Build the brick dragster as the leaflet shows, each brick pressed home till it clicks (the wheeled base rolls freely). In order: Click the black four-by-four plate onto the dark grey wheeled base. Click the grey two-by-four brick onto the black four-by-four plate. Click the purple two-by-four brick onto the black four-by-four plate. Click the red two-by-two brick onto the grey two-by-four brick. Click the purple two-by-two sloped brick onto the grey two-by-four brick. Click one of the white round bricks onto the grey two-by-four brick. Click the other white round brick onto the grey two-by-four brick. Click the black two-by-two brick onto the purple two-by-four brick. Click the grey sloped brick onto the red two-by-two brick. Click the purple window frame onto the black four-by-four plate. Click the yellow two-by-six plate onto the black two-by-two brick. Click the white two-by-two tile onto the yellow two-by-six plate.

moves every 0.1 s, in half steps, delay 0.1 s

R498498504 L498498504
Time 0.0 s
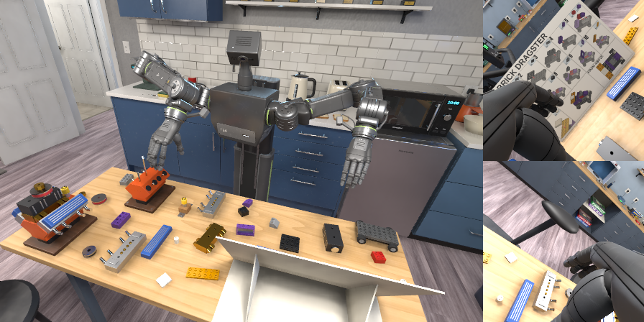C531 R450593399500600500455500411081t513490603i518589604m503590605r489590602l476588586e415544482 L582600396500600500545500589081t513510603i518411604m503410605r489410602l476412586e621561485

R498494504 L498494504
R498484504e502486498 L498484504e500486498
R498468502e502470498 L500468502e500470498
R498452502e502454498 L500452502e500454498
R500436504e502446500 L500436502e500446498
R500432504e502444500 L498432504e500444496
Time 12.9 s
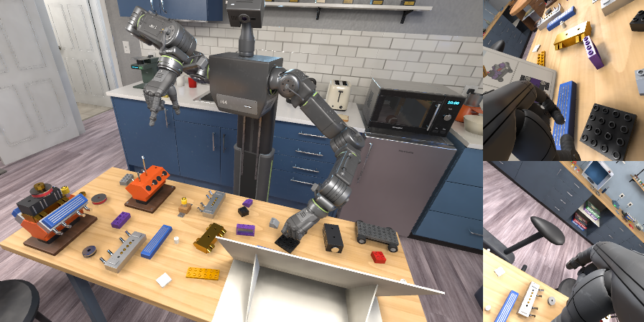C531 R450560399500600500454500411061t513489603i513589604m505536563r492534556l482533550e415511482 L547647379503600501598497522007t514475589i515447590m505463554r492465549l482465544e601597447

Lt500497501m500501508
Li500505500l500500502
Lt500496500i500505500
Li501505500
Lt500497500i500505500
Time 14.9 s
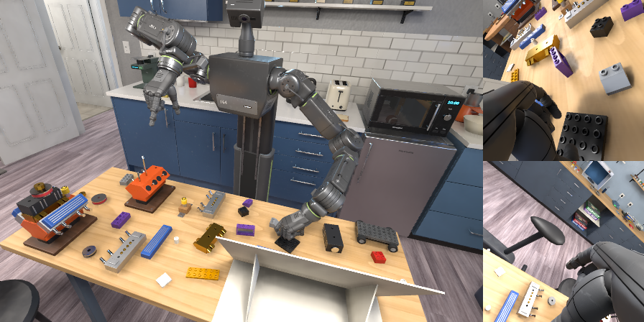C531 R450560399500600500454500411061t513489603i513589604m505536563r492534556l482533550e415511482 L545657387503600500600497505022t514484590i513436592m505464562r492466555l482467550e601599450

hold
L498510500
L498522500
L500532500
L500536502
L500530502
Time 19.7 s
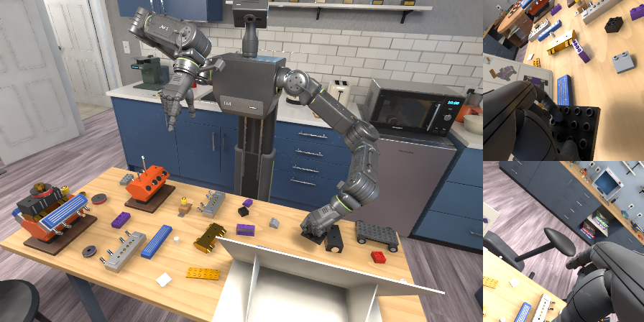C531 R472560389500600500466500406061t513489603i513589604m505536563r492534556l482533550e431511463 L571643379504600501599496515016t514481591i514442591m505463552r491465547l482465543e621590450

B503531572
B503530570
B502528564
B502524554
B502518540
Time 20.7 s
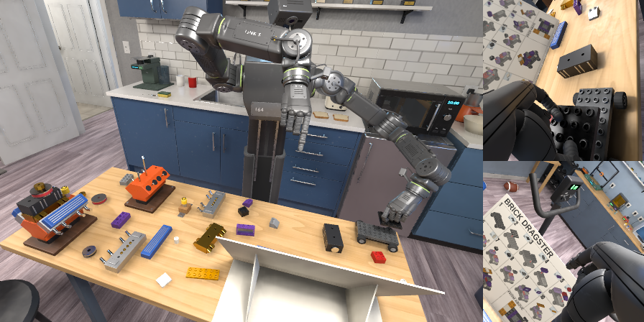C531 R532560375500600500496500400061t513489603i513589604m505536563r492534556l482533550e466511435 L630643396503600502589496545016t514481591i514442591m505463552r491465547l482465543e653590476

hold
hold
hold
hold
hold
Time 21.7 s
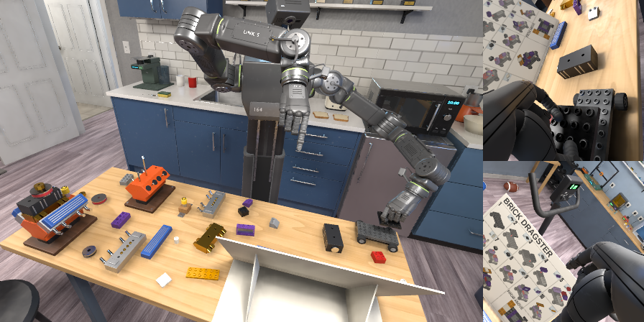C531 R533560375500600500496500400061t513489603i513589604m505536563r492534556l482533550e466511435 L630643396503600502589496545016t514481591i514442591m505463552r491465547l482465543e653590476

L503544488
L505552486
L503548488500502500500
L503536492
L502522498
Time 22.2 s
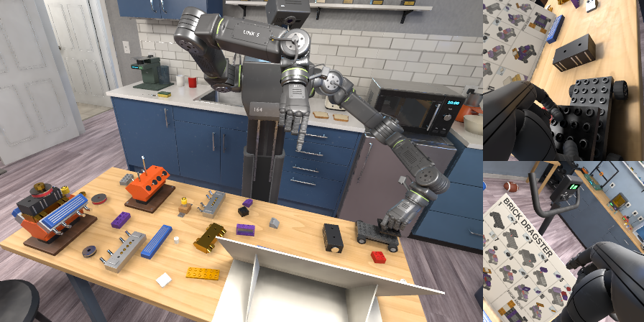C531 R533560375500600500496500400061t513489603i513589604m505536563r492534556l482533550e466511435 L631652393503600502590496544016t514481591i514442591m505463552r491465547l482465543e648595472

hold
hold
hold
hold
L500502502500500502500
L500504502500500504500
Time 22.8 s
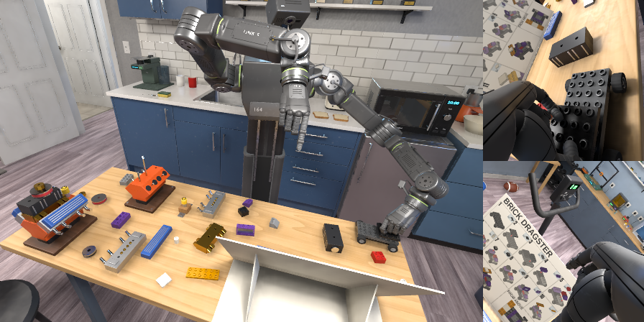C531 R533560375500600500496500400061t513489603i513589604m505536563r492534556l482533550e466511435 L632654393503600502590496544016t514481591i514442591m505463552r491465547l482465543e648596472

L500506502
L500506504
hold
L498504504
L498502502
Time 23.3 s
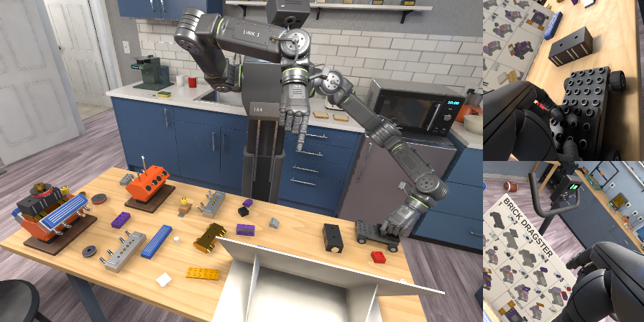C531 R533560375500600500496500400061t513489603i513589604m505536563r492534556l482533550e466511435 L632655393501600502590498544016t514481591i514442591m505463552r491465547l482465543e647596472

L498502500
hold
L498502498
hold
L496502498
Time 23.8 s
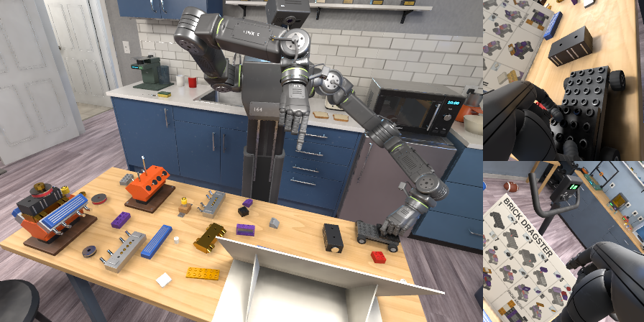C531 R533560375500600500496500400061t513489603i513589604m505536563r492534556l482533550e467511435 L632655392501600502590498544016t514481591i514442591m505463552r491465547l482465543e647596471

hold
hold
hold
hold
hold
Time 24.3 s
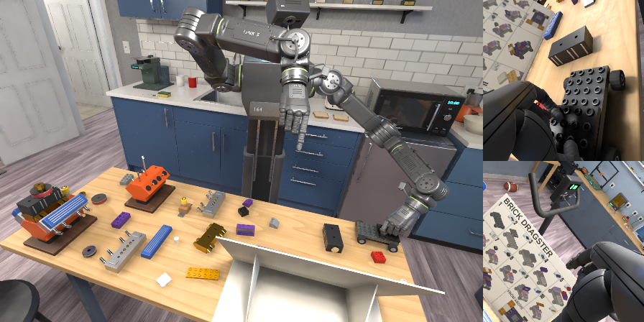C531 R533560375500600500496500400061t513489603i513589604m505536563r492534556l482533550e467511435 L632655392501600502590498543016t515481591i514442591m505463552r491465547l482465543e647597471

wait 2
L498504502
L498510502
L498514502502500498500
L498520502
L498522502502500496500
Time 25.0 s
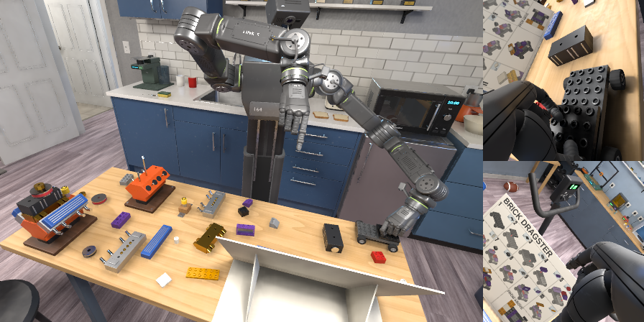C531 R533560375500600500496500400061t513489603i513589604m505536563r492534556l482533550e467511435 L632656392502600502590498544017t515481590i514441590m505463552r491465547l482465543e646597470

L498526502502500496500
L500528502
L500530502504500496500
L500532502
hold
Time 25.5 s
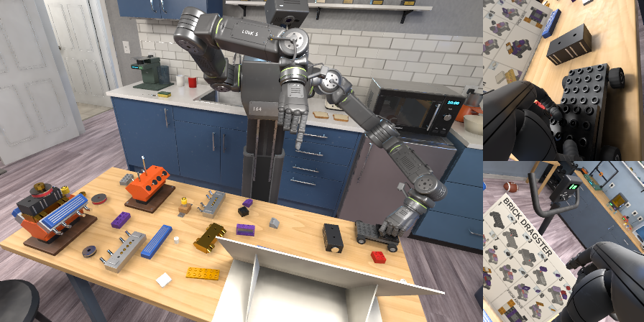C531 R532560376500600500496500400061t513489603i513589604m505536563r492534556l482533550e467511435 L632656392503600502590496544017t515481590i514441589m505463552r491465547l482465543e646597470

hold
L502532502
hold
hold
hold
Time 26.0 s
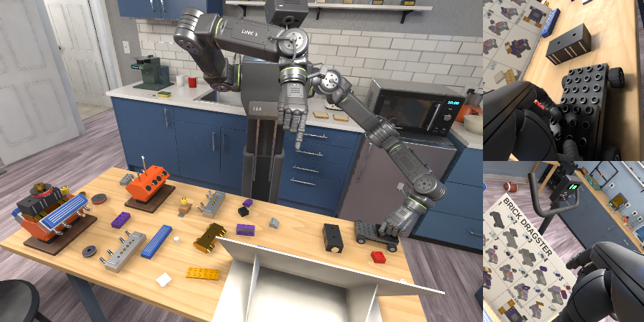C531 R532560376500600500496500400061t513489603i513589604m505536563r492534556l482533550e467511435 L632656392504600502590496543017t515481589i514441589m505463552r491465547l482465543e646597470

L502536502502500500500
L502538502502500502500
L502540502
L502542502502500502500
hold
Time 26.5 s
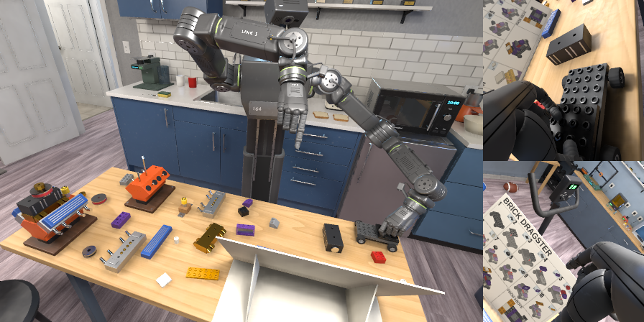C531 R532560376500600500496500400061t513489603i513589604m505536563r492534556l482533550e467511435 L632656392503600502590497543017t515481589i514441589m505463552r491465547l482465543e646597470

L502542502500500502500
hold
hold
hold
hold
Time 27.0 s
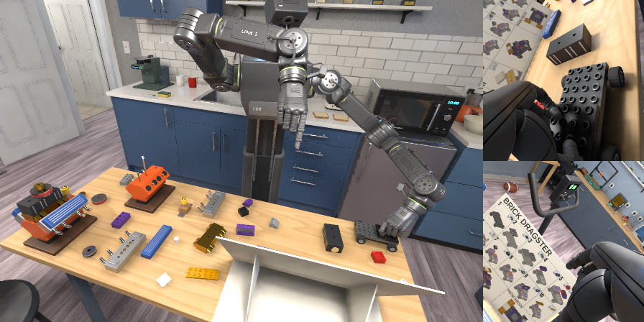C531 R532560376500600500496500400061t513489603i513589604m505536563r492534556l482533550e467511435 L632657392502600501590498543017t515481589i514441589m505463552r491465547l482465543e646598470

L502538502504500500500
L502540502504500498500
hold
L500542502504500496500
hold
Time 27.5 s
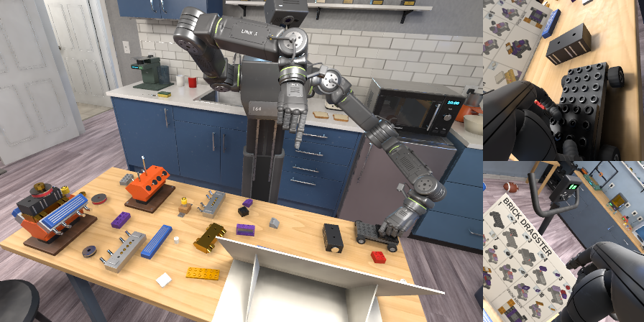C531 R532559376500600500496500400061t513489603i513589604m505536563r492534556l482533550e467511435 L632657392503600502590497543017t515481589i514441589m505463552r491465547l482465543e646598470

hold
hold
hold
L502530500t500497500i500503501
L502520502t499500500i500499500
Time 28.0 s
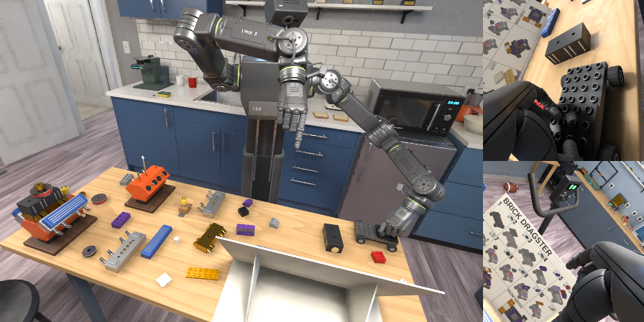C531 R532559376500600500496500400061t513489603i513589604m505536563r492534556l482533550e467511435 L631657392503600502590496543017t515481589i514441589m505463552r491465547l482465543e646598470

L504510500t500501500
L502500500504500498500t500502500i500498500
L502496502
L500494502t499502500
L498486504i499497501
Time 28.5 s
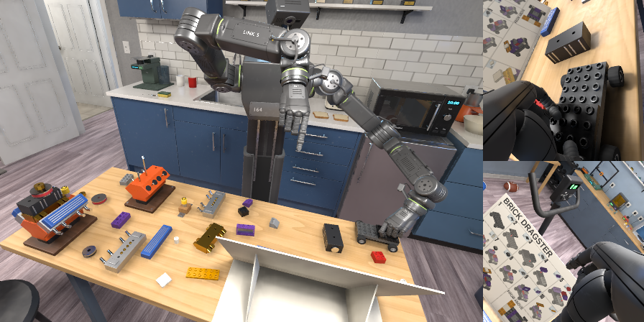C531 R533560374500600500496500400061t513489603i513589604m505536563r492534556l482533550e467511435 L632657392504600503590495543019t515483589i515440588m505463552r491465547l482465543e646597470

L496478504t500501500i499498501
L496468504t500501501i500499502m500501503r500500501l500500501
L496464504i500499502m500501506r500501503l501502503e516476501
L485462515500504500500t499501501m500502506r500501506l500502504e523468508
L470464528500510502500i499499501m500500505l500501502e527466518
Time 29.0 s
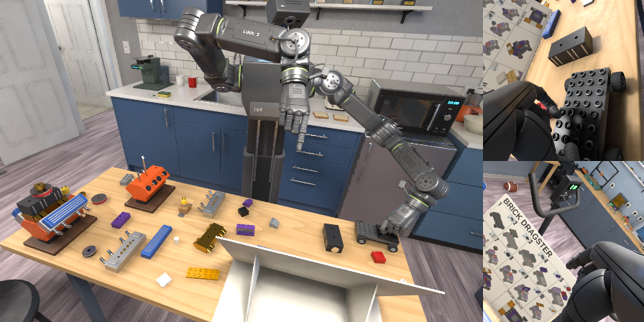C531 R533560375500600500496500400061t513489603i513589604m505536563r492534556l482533550e466511435 L632652392505600504590494543021t514484590i514438590m505464556r491466549l482466545e649594471

L450466550500516502500m500499504l500500501
L435466565498522502500m500499503r500501502l501500501
L427468572498524502500r500500502
L427470572498524502500m500500501
L437476563500522502500m500500501r500500502l500500501
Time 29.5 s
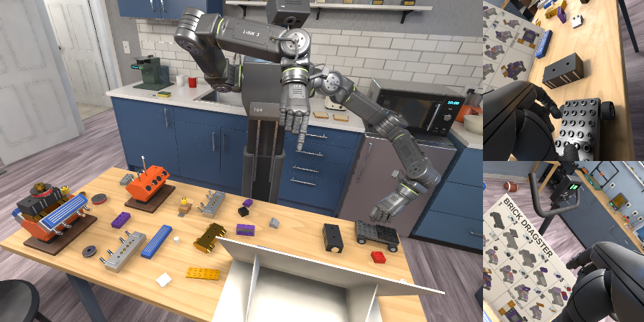C531 R533560375500600500496500400061t513489603i513589604m505536563r492534556l482533550e466511435 L622646402504600502594495533022t513485590i514437591m505463561r491466554l482467547e655587478

L448482550500518502500l500500501
L466488533l500500501
Ll500500501
Ll500500501
Ll500500501
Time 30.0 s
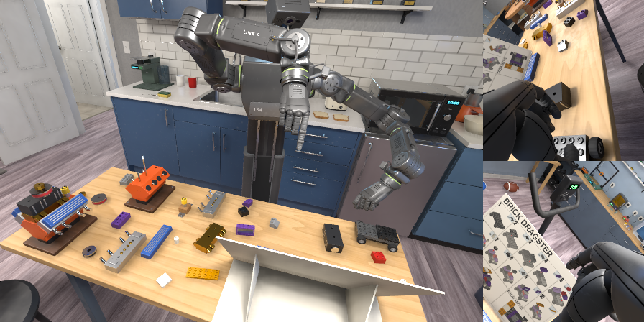C531 R533560375500600500496500400061t513489603i513589604m505536563r492534556l482533550e466511435 L614643409504600501597496524022t513485590i514437591m505463562r491467556l482467549e657584481

hold
Ll501500501
hold
B501498495
B503495487
B504491477
B506487468
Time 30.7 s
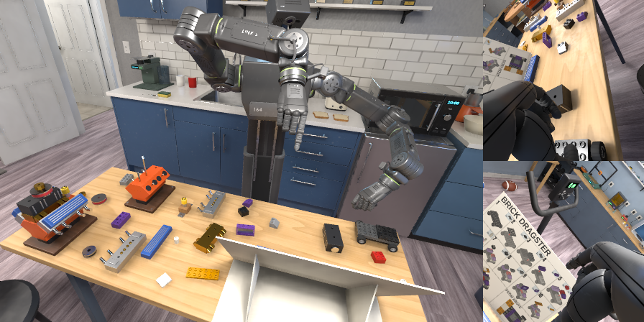C531 R529560375500600500494500400061t513489603i513589604m505536563r492534556l482533550e462511437 L611643407503600501598496521022t513485590i514437591m505463562r491467556l482467550e653585476

B508484459
B510480451
B510477443
B511475436
B512473430
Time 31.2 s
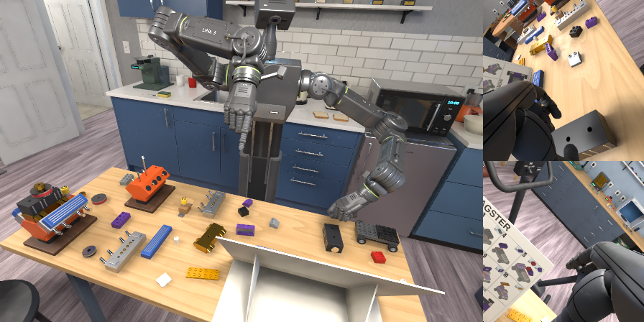C531 R494560373500600500477500403061t513489603i513589604m505536563r492534556l482533550e438511448 L580643391504600501600496504022t513485590i514437591m505463562r491467556l482467550e633585450

B514470426
L498498504 B514468422
B514467419
B514466416
B515466416
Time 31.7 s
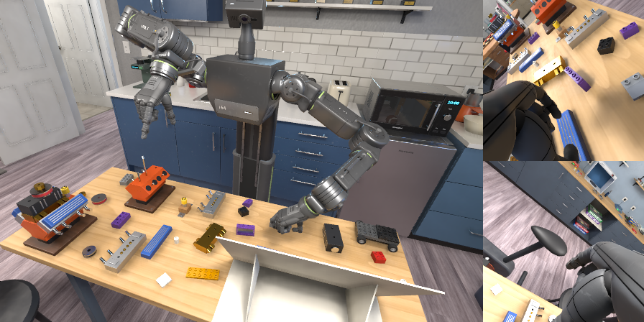C531 R440560385500600500450500413061t513489603i513589604m505536563r492534556l482533550e405511473 L527643378504600500597496476022t513485590i514437591m505463562r491467556l482467550e594584419

B515467417
B514467418
B513468420
B513470425
B513472430
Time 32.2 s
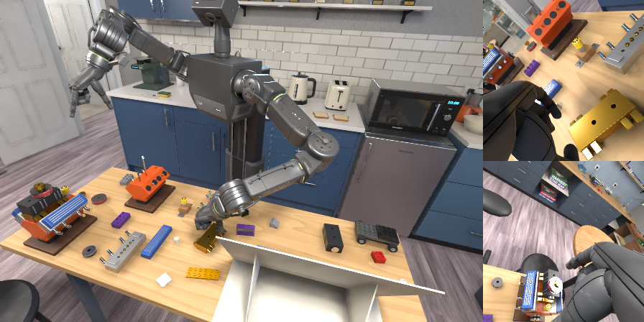C531 R388560414500600500427500432061t513489603i513589604m505536563r492534556l482533550e382511507 L470643381504600499585496448022t513485590i514437591m505463562r491467556l482467550e546584401

B512474435
B510477442
B509480450
B508483458
B507487466
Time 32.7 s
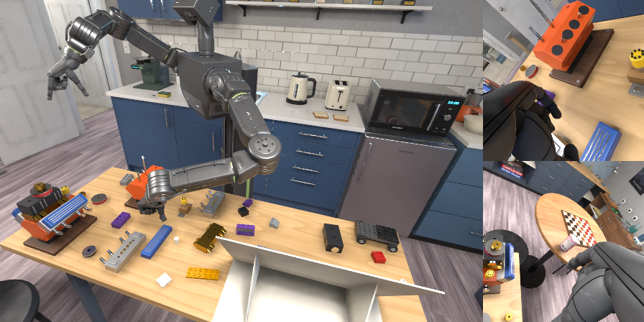C531 R357560444500600500414500449061t513489603i513589604m505536563r492534556l482533550e372511534 L430643394504600498572496431022t513485590i514437591m505463562r491467556l482467550e511584397

B505491475
B503494485
hold
hold
L500500502 B500500500
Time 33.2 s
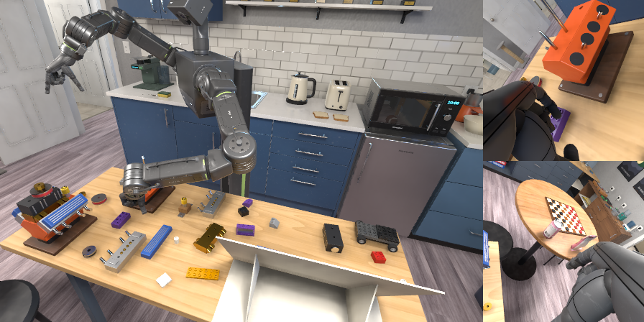C531 R349560454500600500411500455061t513489603i513589604m505536563r492534556l482533550e370511541 L419643399503600498567496426022t513485590i514437591m505463562r491467556l482467550e502584397

L483508507500504500500t500499500i500502500
L457516515500510500500t500493499i501507498m500500498r500499498l500500499
L426528524500518500500t500498500i500502500m499500500r500500499l500501500e419558510
L404538531500524502500t500500501i500499501m500500501r501500500l500500501e394558510
L398542532500524502500t500503501m500500501r500500501l500500501e384544509
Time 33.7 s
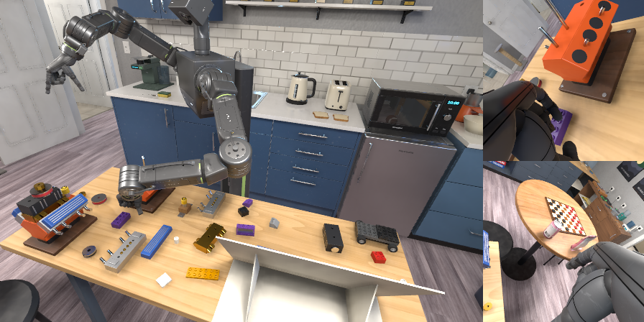C531 R349560454500600500411500455061t513489603i513589604m505536563r492534556l482533550e370511541 L412646401503600498563496423016t513481590i514441590m505463562r491466555l482467550e492592398

L406540529498524502500e388534510
L428534524498518502500e413522511
L449526518498512502500e436512509
L471516512
hold
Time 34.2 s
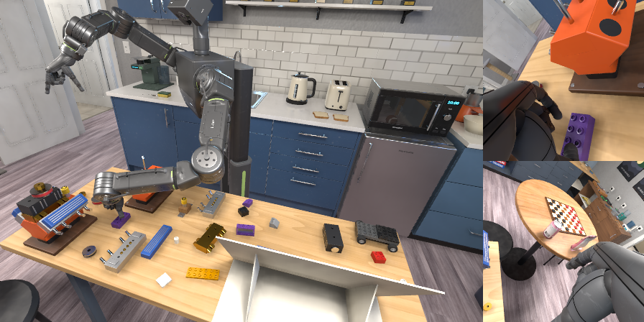C531 R349560453500600500411500455061t513489603i513589604m505536563r492534556l482533550e370511541 L397654405502600498553497415020t513484591i514438592m505463562r492466556l482467550e476596399

hold
hold
hold
L502510502498502500500
L502522502
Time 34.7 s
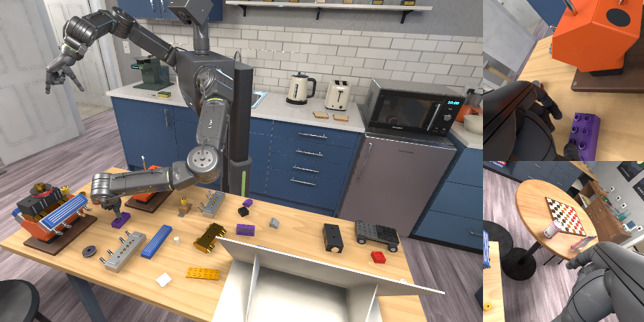C531 R349560453500600500411500455061t513489603i513589604m505536563r492534556l482533550e370511541 L395655406502600497552497415020t513484591i514438592m505463562r492466556l482467550e476597400

L502532502
L502536502
L502530502
L502524502
hold
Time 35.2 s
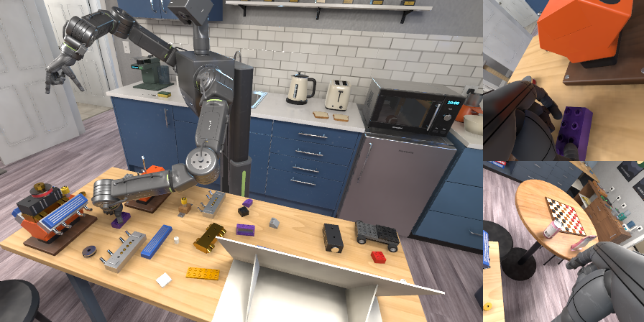C531 R349560453500600500411500455061t513489603i513589604m505536563r492534556l482533550e370511541 L396661405502600497552496414020t513484591i514438592m505463562r492466556l482467550e474599401

hold
hold
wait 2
Lt501495500i500505501
hold
hold
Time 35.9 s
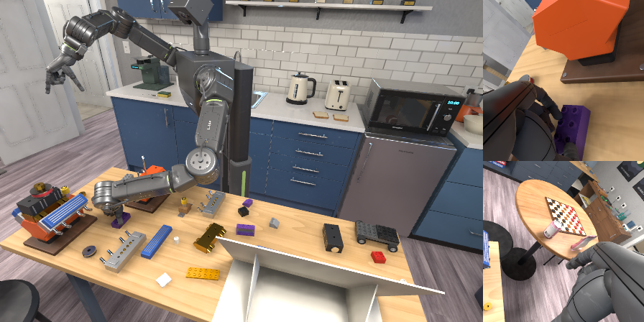C531 R349560454500600500411500455061t513489603i513589604m505536563r492534556l482533550e370511541 L395661406502600497552496414017t514481591i514441592m505463562r492466556l482467550e474599402

Lt500500499i500501500
Lt500498499i501503499m500500499r500500499l500500499
L502500502t500497498i501504498m500500497r500500497l501500498
Lt500495499
Li500505499m500500497l501500498
Lm500500497r500500498l500500498
Lr500500498
